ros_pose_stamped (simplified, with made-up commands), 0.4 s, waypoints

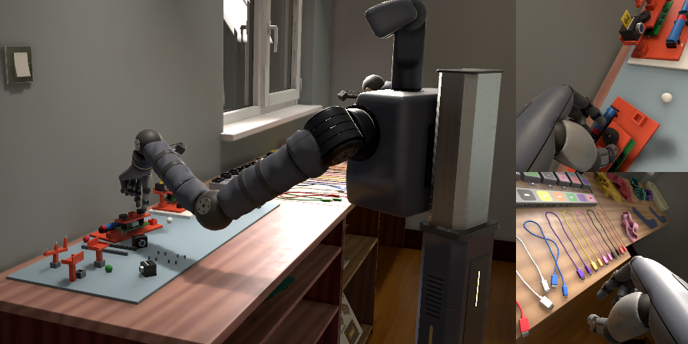R 572 -498 211, -4 -8 -100, 81 -59 1, 13, tips 15 27 124, 15 66 126, 7 44 74, -10 40 66, -22 39 60. L 687 336 85, 0 0 -100, -99 15 0, 17, tips 15 -24 124, 15 -69 126, 7 -43 68, -9 -40 60, -22 -40 55. Base. Camera -815 1218 551, 73 -65 -21, -66 -75 2
right_pose: {position: {x: 0.5720, y: -0.4981, z: 0.2110}, orientation: {x: 0.890, y: 0.454, z: -0.037, w: 0.026}}
right_gripper: {position: 0.0125}
right_thumb: {thumb_x: 0.0148, thumb_y: 0.0274, thumb_z: 0.1245}
right_index: {index_x: 0.0151, index_y: 0.0662, index_z: 0.1258}
right_middle: {middle_x: 0.0066, middle_y: 0.0436, middle_z: 0.0739}
right_ring: {ring_x: -0.0101, ring_y: 0.0402, ring_z: 0.0658}
right_little: {little_x: -0.0215, little_y: 0.0387, little_z: 0.0598}
left_pose: {position: {x: 0.6869, y: 0.3355, z: 0.0854}, orientation: {x: 0.651, y: -0.759, z: 0.000, w: 0.001}}
left_gripper: {position: 0.0169}
left_thumb: {thumb_x: 0.0153, thumb_y: -0.0244, thumb_z: 0.1242}
left_index: {index_x: 0.0148, index_y: -0.0690, index_z: 0.1257}
left_middle: {middle_x: 0.0066, middle_y: -0.0434, middle_z: 0.0679}
left_ring: {ring_x: -0.0091, ring_y: -0.0396, ring_z: 0.0601}
left_little: {little_x: -0.0216, little_y: -0.0395, little_z: 0.0551}
base: {forward: 0.0000, left: 0.0000, turn_left: 0.000}

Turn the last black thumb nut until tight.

right_pose: {position: {x: 0.5720, y: -0.4982, z: 0.2108}, orientation: {x: 0.890, y: 0.454, z: -0.037, w: 0.026}}
right_gripper: {position: 0.0120}
right_thumb: {thumb_x: 0.0147, thumb_y: 0.0272, thumb_z: 0.1244}
right_index: {index_x: 0.0151, index_y: 0.0664, index_z: 0.1258}
right_middle: {middle_x: 0.0065, middle_y: 0.0435, middle_z: 0.0738}
right_ring: {ring_x: -0.0102, ring_y: 0.0403, ring_z: 0.0658}
right_little: {little_x: -0.0213, little_y: 0.0386, little_z: 0.0598}
left_pose: {position: {x: 0.6880, y: 0.3343, z: 0.0846}, orientation: {x: 0.933, y: -0.361, z: -0.001, w: -0.001}}
left_gripper: {position: 0.0181}
left_thumb: {thumb_x: 0.0151, thumb_y: -0.0233, thumb_z: 0.1243}
left_index: {index_x: 0.0144, index_y: -0.0696, index_z: 0.1256}
left_middle: {middle_x: 0.0066, middle_y: -0.0433, middle_z: 0.0729}
left_ring: {ring_x: -0.0097, ring_y: -0.0402, ring_z: 0.0650}
left_little: {little_x: -0.0216, little_y: -0.0395, little_z: 0.0591}
